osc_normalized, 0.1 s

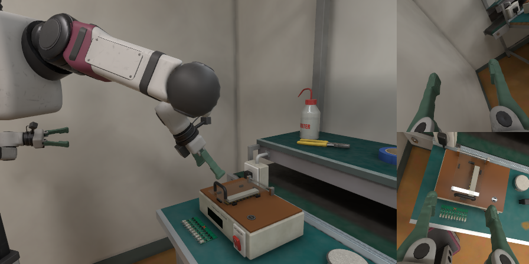R 295 -423 201, 39 -36 -85, -70 -71 -2, 100. L 465 305 233, 72 -69 -11, -67 -63 -40, 100. Camera -342 -609 458, 93 31 -22, 31 -95 -5

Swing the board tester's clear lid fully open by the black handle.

[-0.005, -0.003, -0.001, -0.015, 0.002, -0.007, -1.00, 0.000, 0.000, 0.000, 0.000, 0.000, 0.000, -1.00]
